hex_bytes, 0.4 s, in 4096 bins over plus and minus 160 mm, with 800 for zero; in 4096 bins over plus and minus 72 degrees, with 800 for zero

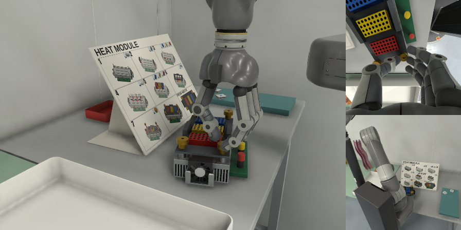R 105 249 550, 0 100 0, 84 0 -54, 14, tips 0 -20 176, 30 17 178, 0 18 178, -30 17 178. Base. Camera 361, 0 35 94, 100 0 0

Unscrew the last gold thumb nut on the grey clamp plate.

8028048777FC7FD80FE6E800800800800800800800800800800800800800800800
